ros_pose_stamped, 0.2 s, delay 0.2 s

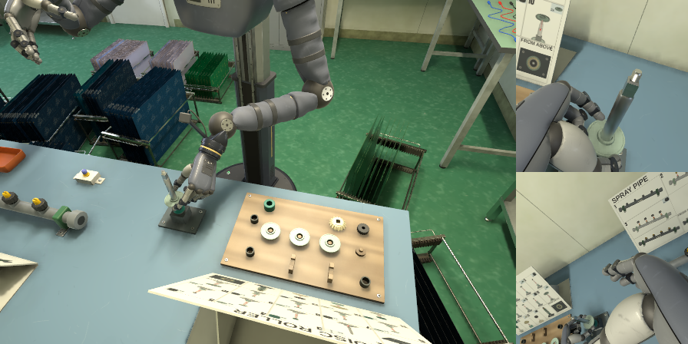R 510 -100 436, -1 90 -44, 93 -15 -33, 96, tips 15 -12 123, 21 106 124, 4 106 125, -13 107 122, -28 104 102. L 550 170 84, 53 -53 -66, -71 -71 0, 30, tips 15 -16 124, 15 -76 125, 7 -45 63, -10 -42 56, -22 -42 51. Base. Camera 840 617 676, -57 -38 -73, -51 86 -4
right_pose: {position: {x: 0.5101, y: -0.0999, z: 0.4359}, orientation: {x: -0.697, y: -0.482, z: -0.297, w: 0.440}}
right_gripper: {position: 0.0960}
right_thumb: {thumb_x: 0.0149, thumb_y: -0.0121, thumb_z: 0.1231}
right_index: {index_x: 0.0211, index_y: 0.1057, index_z: 0.1242}
right_middle: {middle_x: 0.0039, middle_y: 0.1063, middle_z: 0.1253}
right_ring: {ring_x: -0.0126, ring_y: 0.1067, ring_z: 0.1216}
right_little: {little_x: -0.0282, little_y: 0.1044, little_z: 0.1022}
left_pose: {position: {x: 0.5498, y: 0.1696, z: 0.0837}, orientation: {x: 0.841, y: -0.348, z: 0.383, w: 0.157}}
left_gripper: {position: 0.0301}
left_thumb: {thumb_x: 0.0147, thumb_y: -0.0155, thumb_z: 0.1242}
left_index: {index_x: 0.0151, index_y: -0.0761, index_z: 0.1250}
left_middle: {middle_x: 0.0066, middle_y: -0.0451, middle_z: 0.0626}
left_ring: {ring_x: -0.0099, ring_y: -0.0423, ring_z: 0.0562}
left_little: {little_x: -0.0217, little_y: -0.0416, little_z: 0.0514}
base: {forward: 0.0000, left: 0.0000, turn_left: 0.000}

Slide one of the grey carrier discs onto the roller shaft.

right_pose: {position: {x: 0.5102, y: -0.0998, z: 0.4359}, orientation: {x: -0.697, y: -0.482, z: -0.297, w: 0.439}}
left_pose: {position: {x: 0.5498, y: 0.1695, z: 0.0626}, orientation: {x: 0.841, y: -0.347, z: 0.383, w: 0.157}}
left_gripper: {position: 0.0150}
left_thumb: {thumb_x: 0.0156, thumb_y: -0.0337, thumb_z: 0.1212}
left_index: {index_x: 0.0165, index_y: -0.0590, index_z: 0.1220}
left_middle: {middle_x: 0.0066, middle_y: -0.0443, middle_z: 0.0631}
left_ring: {ring_x: -0.0100, ring_y: -0.0426, ring_z: 0.0559}
left_little: {little_x: -0.0210, little_y: -0.0407, little_z: 0.0520}
base: {forward: -0.0002, left: 0.0000, turn_left: 0.000}
